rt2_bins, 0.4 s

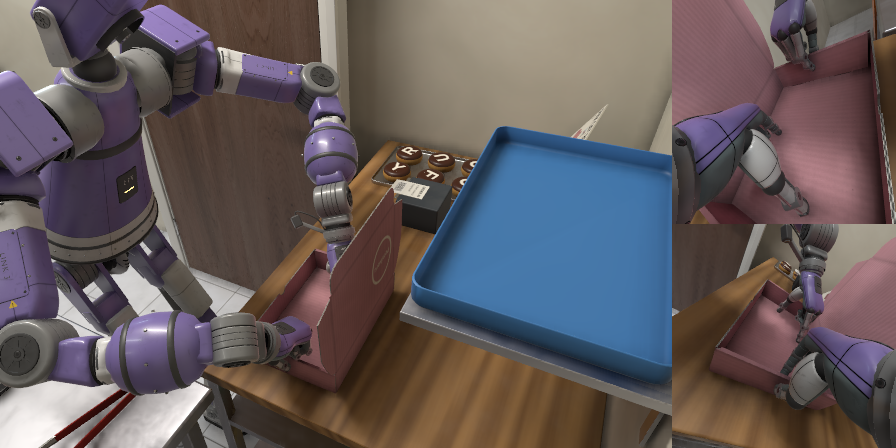R 467 -93 35, 1 6 -100, 15 99 7, 2, tips 15 34 122, 17 56 122, 7 45 63, -11 43 56. L 476 96 12, 1 -1 -100, -66 75 -1, 71, tips 15 13 122, 15 -102 125, 6 -44 74, -10 -40 66. Base. Camera 847 -561 818, -39 68 -62, 88 47 -4

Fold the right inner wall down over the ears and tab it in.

0 129 126 129 141 126 128 255 128 128 128 128 128 128 128 128 128 128 128 128 128 128 128 128 128 128 109 128 129 127 128 128 128 128 128 128 128 128 128 128 128 128
